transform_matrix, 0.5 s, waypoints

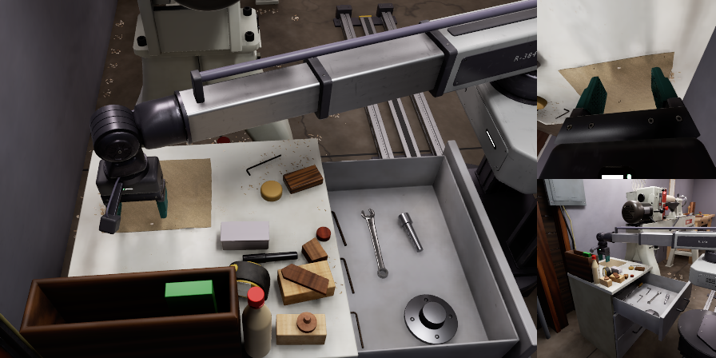R 806 208 671, 0 0 -100, 100 1 0, 70. Base. Camera 621 741 1383, -5 -63 -77, -100 7 0
matrix: -0.007 1.000 0.000 0.806 1.000 0.007 0.004 0.208 0.004 0.000 -1.000 0.671; gripper: 0.070
base: 0.000 0.000 0.000

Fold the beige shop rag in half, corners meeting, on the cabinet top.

base: 0.000 -0.022 0.000
